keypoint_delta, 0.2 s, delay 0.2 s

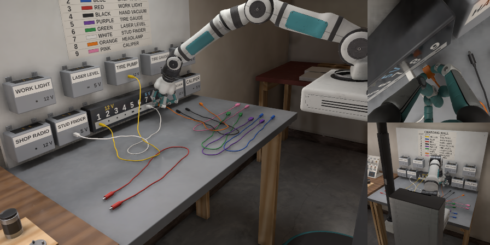R -143 447 1435, -38 86 35, 66 51 -55, 38, tips 0 28 100, 17 -2 147, 16 22 108, -16 21 107, -12 -2 145. Base. Camera 526, -2 36 93, 100 5 0

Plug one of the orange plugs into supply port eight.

R494500505497498503503503498i488502494m500500500r500500500l511500494 B500500500
